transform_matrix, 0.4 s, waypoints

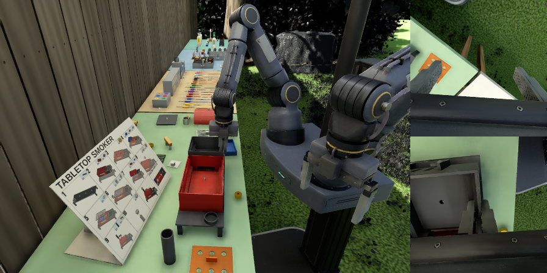R 343 -128 120, 0 0 -100, -95 31 0, 8. L 273 390 298, 0 0 -100, -34 94 0, 110. Base. Camera 618 729 675, -20 -85 -48, -97 23 -1
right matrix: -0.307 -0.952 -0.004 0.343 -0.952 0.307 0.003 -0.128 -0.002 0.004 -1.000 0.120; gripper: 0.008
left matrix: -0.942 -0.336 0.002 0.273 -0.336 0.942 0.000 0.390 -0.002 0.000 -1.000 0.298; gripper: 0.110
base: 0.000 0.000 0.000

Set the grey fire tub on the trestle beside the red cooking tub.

right matrix: -0.304 -0.952 0.008 0.344 -0.953 0.304 -0.001 -0.128 -0.001 -0.008 -1.000 0.120; gripper: 0.000
